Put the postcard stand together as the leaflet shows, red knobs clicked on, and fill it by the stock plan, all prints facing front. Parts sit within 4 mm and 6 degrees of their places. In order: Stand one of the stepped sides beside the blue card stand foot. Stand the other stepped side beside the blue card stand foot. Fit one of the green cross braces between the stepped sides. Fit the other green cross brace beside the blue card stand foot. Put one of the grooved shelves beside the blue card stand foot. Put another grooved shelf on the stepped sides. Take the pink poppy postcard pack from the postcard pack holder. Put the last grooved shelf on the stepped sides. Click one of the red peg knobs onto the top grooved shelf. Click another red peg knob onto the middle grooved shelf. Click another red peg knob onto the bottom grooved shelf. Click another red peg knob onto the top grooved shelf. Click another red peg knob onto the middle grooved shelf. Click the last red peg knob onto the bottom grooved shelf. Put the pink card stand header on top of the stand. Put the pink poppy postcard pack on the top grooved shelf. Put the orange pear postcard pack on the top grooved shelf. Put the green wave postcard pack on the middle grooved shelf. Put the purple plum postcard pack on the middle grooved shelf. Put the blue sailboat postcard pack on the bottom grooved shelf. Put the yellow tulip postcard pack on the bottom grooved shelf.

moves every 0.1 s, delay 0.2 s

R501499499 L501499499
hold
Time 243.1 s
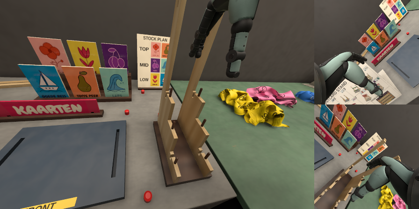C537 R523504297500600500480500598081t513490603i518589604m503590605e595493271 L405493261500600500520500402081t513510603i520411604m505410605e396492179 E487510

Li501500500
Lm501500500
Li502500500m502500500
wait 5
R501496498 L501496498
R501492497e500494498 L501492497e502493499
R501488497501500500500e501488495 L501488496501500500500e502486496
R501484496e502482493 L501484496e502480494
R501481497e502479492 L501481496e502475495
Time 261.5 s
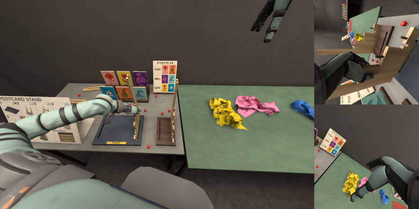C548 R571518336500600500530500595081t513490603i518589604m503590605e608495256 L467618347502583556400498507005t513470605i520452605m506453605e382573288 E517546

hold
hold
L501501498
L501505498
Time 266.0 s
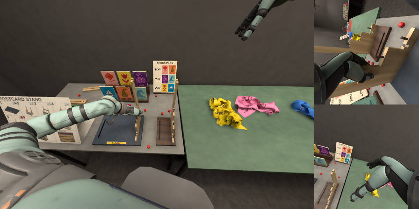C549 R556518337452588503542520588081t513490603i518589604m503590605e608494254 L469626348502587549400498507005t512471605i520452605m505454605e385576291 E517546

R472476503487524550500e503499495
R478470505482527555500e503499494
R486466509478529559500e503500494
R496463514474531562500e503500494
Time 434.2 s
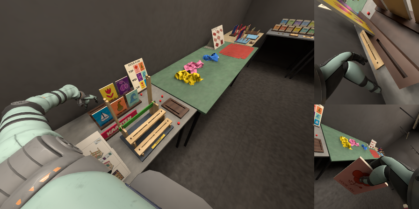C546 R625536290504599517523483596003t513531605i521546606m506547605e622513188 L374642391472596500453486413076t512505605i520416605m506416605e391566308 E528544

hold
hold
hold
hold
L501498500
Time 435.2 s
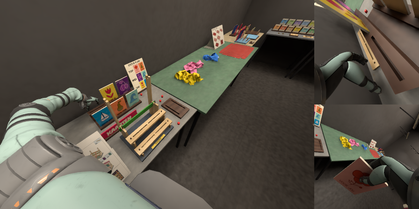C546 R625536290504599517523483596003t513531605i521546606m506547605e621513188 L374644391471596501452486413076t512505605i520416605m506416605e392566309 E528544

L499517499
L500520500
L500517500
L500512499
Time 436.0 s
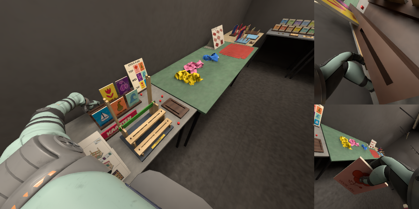C546 R625536290504599517523483596003t513531605i521546606m506547605e621513189 L374653392471596502452487413076t512505605i519416605m506416605e397576312 E528544

L495503495i502501500
L491503489
L486503483i501504501
L483502479i501508502
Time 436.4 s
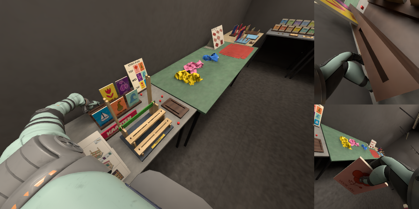C546 R625536290504599517523483596003t513531605i521546606m506547605e621513188 L373653390471596502452488413078t512505605i520412604m506416605e395576310 E528544

L482501477i501508502
L482501477i501509502
L482502478i501509502m499501500
L483502479i500510502
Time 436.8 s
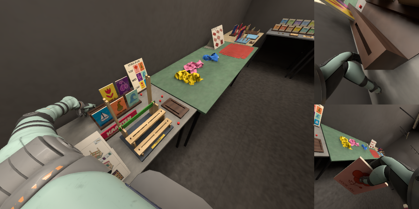C546 R625536290504599517523483596003t513531605i521546606m506547605e621513188 L366653382471596502452487413078t512505605i520412604m506416605e389574303 E528544

L482502478
L482502478i500510502e493495487
L482502477i500510502e492495489
L482502477i500510502m501500500
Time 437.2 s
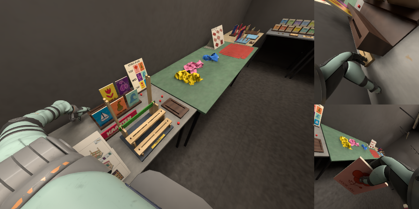C546 R625536290504599517523483596003t513531605i521546606m506547605e621513188 L359653374471596502452488413077t512505605i520414604m505417605e385572297 E528544

L482502478
L483502478i500509502
L483502478
L482502478
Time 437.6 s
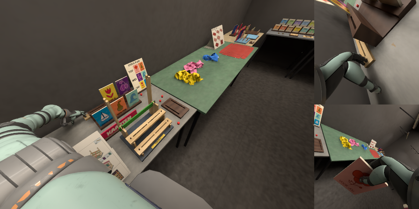C546 R625536290504599517523483596003t513531605i521546606m506547605e621513188 L352653365471596502452488413075t512505605i520417605m506417605e382571291 E528544

L482503478e498507487
L482503478i501506501e499508487
L482503477e499505489
L482503478
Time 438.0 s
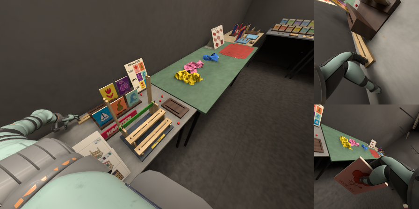C546 R625536290504599517523483596003t513531605i521546606m506547605e621513188 L344653357471596502452488413075t512505605i520417606m506417605e381573285 E528544

L483502478
L483502478
L482503479
L483503480
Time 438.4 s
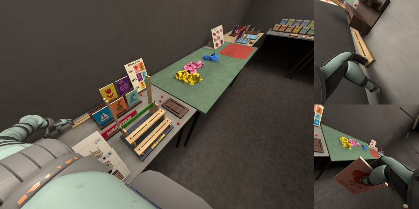C546 R625536290504599517523483596003t513531605i521546606m506547605e621513188 L337653348471596502452488413076t512505605i520417605m506417605e380575281 E528544

Rt500505498m500499500 L485502481
L488502486
L492502491e502506500
L496501495e502504497
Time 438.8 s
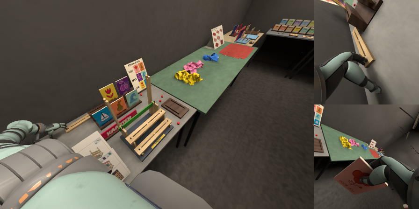C546 R625536290504599517523483596003t513531605i521546606m506548606e621513188 L331653340471596502452488413076t512505605i520416605m506417605e380576280 E528544

L498498498
L499491499
L499483499i500505501
L500476499i499498500
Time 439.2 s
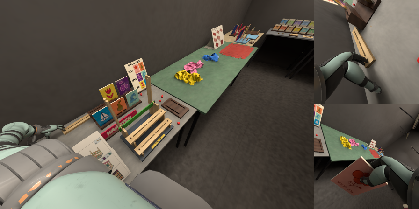C546 R625536290504599517523483596003t513531605i521546606m506548606e621513188 L330653338471596501452487413074t512505605i521420606m506417605e380576278 E528544

L501473499i499494499
L501481500
Li500496499
hold
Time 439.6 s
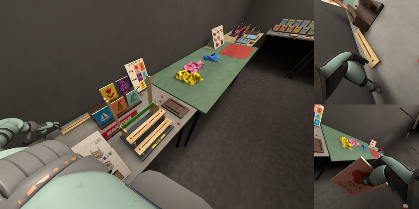C546 R625536290504599517523483596003t513531605i521546606m506548606e622513188 L330643338470596501452486413074t512505605i520419606m506417605e377569273 E528544

hold
hold
hold
L502486499500495498500t500498500i500502500m500503500
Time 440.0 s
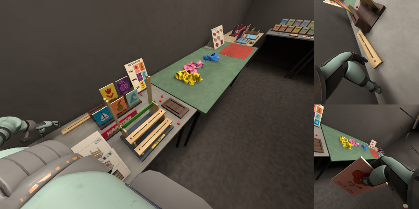C546 R625536290504599517523483596003t513531605i521546606m506548606e622513188 L330643338471596501452486413076t512505605i520417606m506417605e377569273 E528544

L504475501500490496500t500493500i500504500m500505500
L507480504500487494500i500504500e496485492
L511491507500484493500t500497500i500504500m500505500
L514503513500483494500t500498500i500504500m500505500
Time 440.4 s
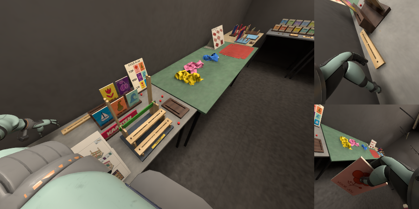C546 R625536290504599517523483596003t513531605i521546606m506548606e622513188 L331637339475597498461488409068t513501605i520420606m506420605e375563270 E528544

Rt502504499m500497499 L516514517500483494500t500497500i500504500
L518518521500482495500t500499500i500499500m500501500
L518518524500482496500t500494500i500502500m500503500
L519516526500482496500t500499500i500501500m499500500
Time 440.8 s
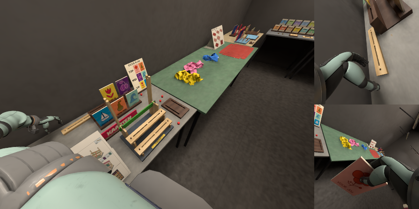C546 R625536290504599517523483596003t513531605i521546606m506547606e622513188 L338641345486599492485490402060t513497605i520424606m506425605e375562274 E528544

L519512527501482497500t500499500m500502500
L517506527501482498500m500499500
L516501525501482498500t500499500m500501500
L516496522502482498500t500494500i500503500m500503500
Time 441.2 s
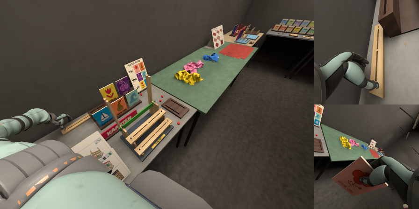C546 R625536290504599517523483596003t514531605i521546606m506547606e622513188 L346648357493599490512491401057t513495605i520425606m505426605e378561286 E528544

L515493520502481499500t500492500i500504500m500504500
L512490515502481499500t500502500i500500499m500498500
L509488511502481499500i500498500
L508490507502481500500
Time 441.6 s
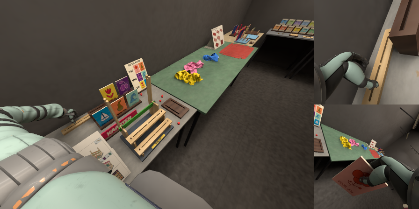C546 R625536290504599517523483596003t514531605i521546606m506547606e622513188 L353647367498600491539493408049t513490605i520428606m505429605e383552299 E528544

L507492504503482500500t500503499
L506498502504482500500
L504503500504483501500
L502506499503487501500
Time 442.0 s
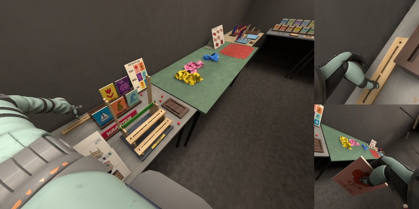C546 R625536290504599517523483596003t514531605i521546606m506547606e621513188 L356643371500600495563496422058t512496605i520425606m505425605e384549302 E528544

L501507499503491500500
L500504499502495500500
hold
hold
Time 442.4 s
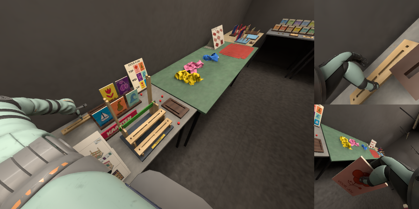C546 R625536290504599517523483596003t514531605i521546606m506547606e622513188 L357647371500600500575500434058t512496604i520425606m505425605e385553302 E528544

hold
hold
L500506499
L500514499
L500516499
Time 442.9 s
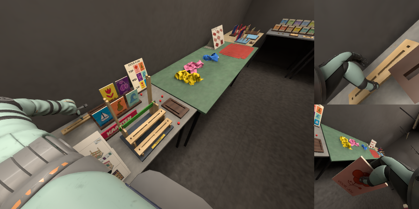C546 R625536290504599517523483596003t514531605i521546606m506547606e621513188 L357648371500600500576500435058t512496604i520425606m505425605e385554302 E528544

L500515499e504514503
L500514499
L501511499
L501506499
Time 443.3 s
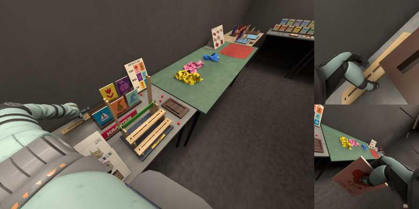C546 R625536290504599517523483596003t514531605i521546606m506547606e622513188 L357656371500600500576500435058t512496604i520425606m505425605e386561303 E528544

hold
hold
Lt500496500i500502500m500503500
Lt500494500i500504500m500505500
Lt500494500
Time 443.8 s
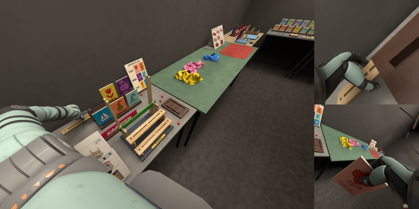C546 R625536290504599517523483596003t514531605i521546606m506547606e621513188 L357658371500600500576500435058t512496604i520425606m505425605e387563303 E528544

Lt500494500i500504500m500505500
Lt500495500i500504500m500505500
Lt500496500i500504500m500505500
Lt500501500i500504500m500505500
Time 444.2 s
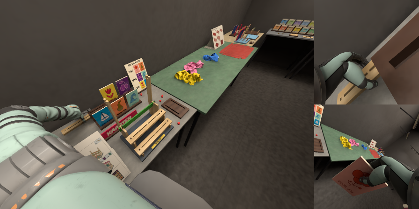C546 R625536290504599517523483596003t514531605i521546606m506547606e622513188 L357658371500600500576500435047t513490604i520430606m505430605e387563303 E528544

Li500505500m500499500
Lt500499500i500500499m500501500
Lt500493500i500500499m500502500
Lt501489499i500502499m500504499
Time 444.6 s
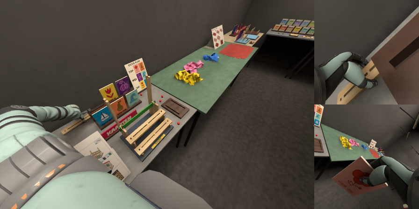C546 R625536290504599517523483596003t514531605i521546606m506547606e622513188 L357658371500600500576500435044t513490604i520434606m505433605e387563303 E528544

Rt500504499 Lt501489499i500504500m500505499
L500498499i500505500m500506499
L500493499
L500488499
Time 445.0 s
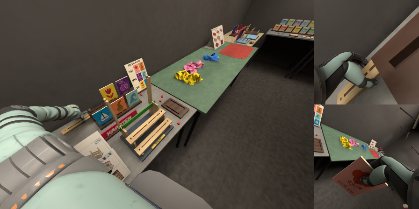C546 R625536290504599517523483596003t513531605i521546606m506547606e622513188 L357658371500600500576500435042t513487604i520433605m505433605e387563303 E528544

L500483499t500490499
L500479498
L500479498
L500482499
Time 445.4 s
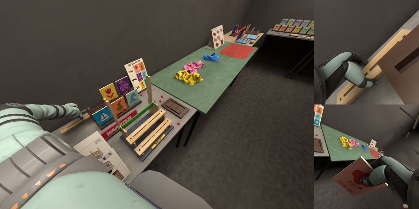C546 R625536290504599517523483596003t513531605i521546606m506547606e622513188 L357653371500600500576500435042t513488604i520433605m505433605e385557302 E528544

L500489499
L500495499
hold
hold
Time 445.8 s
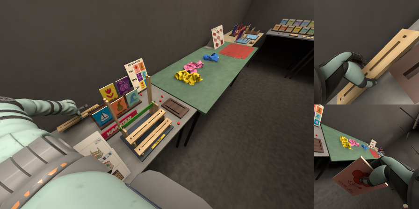C546 R625536290504599517523483596003t513531605i521546606m506547606e622513188 L357648371500600500576500435042t513488604i520433605m505433605e385553302 E528544

hold
L500482498
L500465498
L501453499
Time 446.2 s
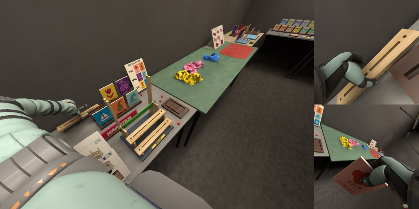C546 R625536290504599517523483596003t513531605i521546606m506547606e622513188 L357647371500600500576500435042t513488604i520433605m505433605e385550302 E528544

L501447499
L501443498
L500443498
L500443498
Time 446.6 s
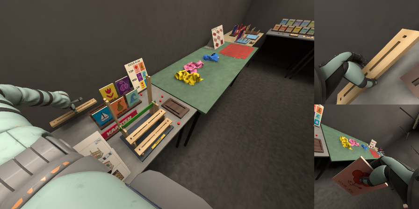C546 R625536290504599517523483596003t513531605i521546606m506547606e622513188 L357626371500600501576501435042t513488604i520433605m505433605e388530302 E528544

L500443499
L500442499
L500443499
L500444499
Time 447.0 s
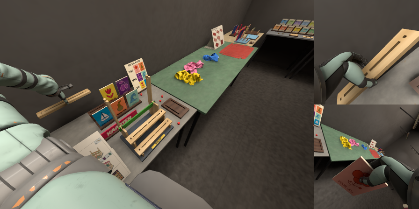C546 R625536290504599517523483596003t513531605i521546606m506547606e622513188 L357602371500600501576501435042t513488604i520433605m505433605e396510300 E528544

L500451498
L500479498
L500506499
L499511499
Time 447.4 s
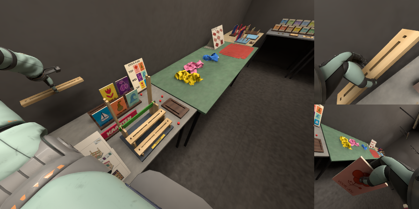C546 R625536290504599517523483596003t513531605i521546606m506547606e621513188 L357581371500600501576501435042t513488604i520433605m505433605e399502295 E528544

hold
L500499499
hold
hold
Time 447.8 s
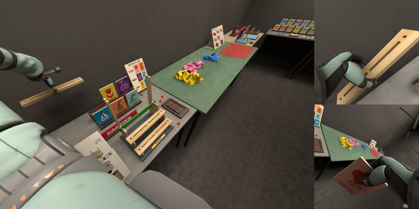C546 R625536290504599517523483596003t513531605i521546606m506547606e622513188 L357585371500600500576500435042t513488604i520433605m505433605e399503296 E528544

hold
hold
hold
hold
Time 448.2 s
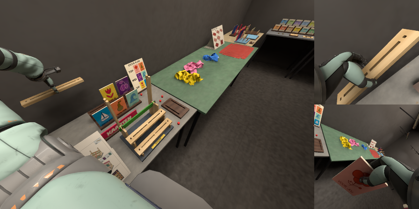C546 R625536290504599517523483596003t513531605i521546606m506547606e622513188 L357585371500600500576500435042t513488604i520433605m505433605e399504296 E528544

B501499501
B503495506
L501497498 B506489513
B510484521
B513479527
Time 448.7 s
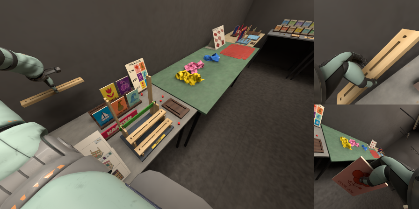C546 R625536290504599517523483596003t513531605i521546606m506547606e623513188 L357586371500600500576500435042t513488604i520433605m505433605e400503296 E528544

B516473534
B519468540
B523464546
B526460552
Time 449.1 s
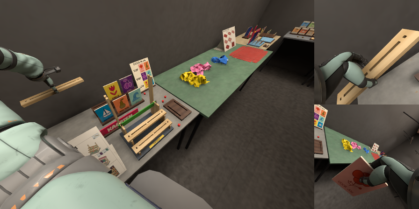C546 R626536289504599517523483596003t513531605i521546606m506547606e622514188 L357585371500600500576500435042t513488604i520433605m505433605e400503296 E528544

B528456557
B530453561
B533450565
B535447569
